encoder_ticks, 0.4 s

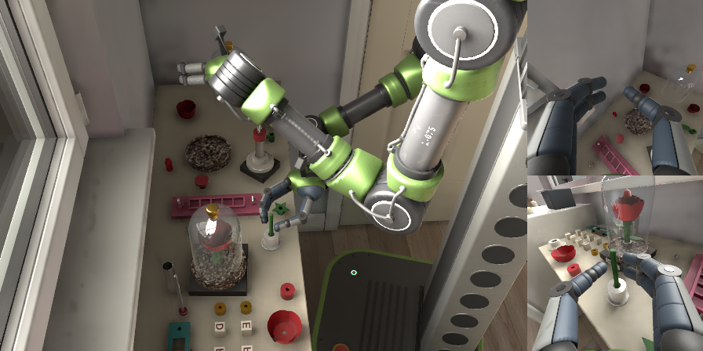R joints -33 -11 77 89 -68 -14, 348 149 820, 46 86 -21, 88 -47 0, 21, tips 0 -20 145, 12 19 146, -12 19 146. L joints -14 -1 122 49 -82 48, 555 -9 1063, 80 -41 -43, -54 -80 -24, 24, tips 0 21 146, 12 -20 146, -12 -20 146. Torso joints 668. Base. Camera 181 893 1795, 16 -65 -74, -97 -24 -1
1678,1928,2929,3063,1273,1891,21,0,-20,145,12,19,146,-12,19,146,1893,2033,3438,2605,1115,2596,24,0,21,146,12,-20,146,-12,-20,146,668,0,0,2048

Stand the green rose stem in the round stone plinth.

1678,1929,2928,3062,1274,1891,8,0,-12,145,12,11,146,-12,11,146,1893,2033,3437,2605,1116,2596,25,0,21,146,12,-20,147,-12,-20,147,668,0,0,2048
